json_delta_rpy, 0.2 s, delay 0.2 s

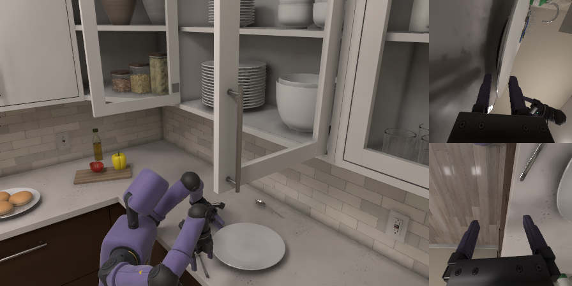R 336 -89 124, 6 -4 -100, 56 83 0, 68. L 362 258 35, 72 -62 -30, 22 -20 95, 26. Camera 487 -985 878, -12 93 -34, 99 12 0

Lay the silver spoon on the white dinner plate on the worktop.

{"right": {"position": {"x": 0.3, "y": -0.7, "z": -0.2}}, "left": {"position": {"x": 8.0, "y": 11.2, "z": 18.0}, "rotation": {"roll": 6.8, "pitch": 2.0, "yaw": 0.1}}}
